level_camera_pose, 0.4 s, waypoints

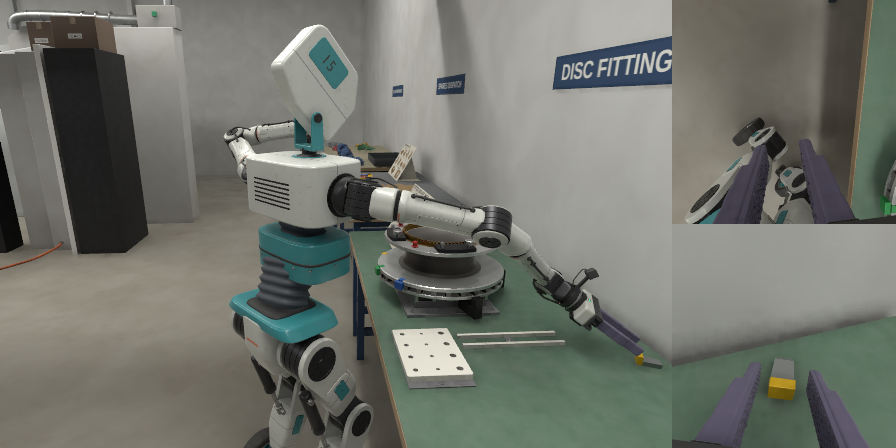R 775 616 974, 76 53 -38, -44 0 -90, 48. L -101 352 1560, 0 100 0, 97 0 23, 32. Base. Camera 665, 0 28 96, 100 1 0
R694654493576553462456500410048 L475588640500600500597500523032 B500500500

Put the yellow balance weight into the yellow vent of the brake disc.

R698661491576553462455500410048
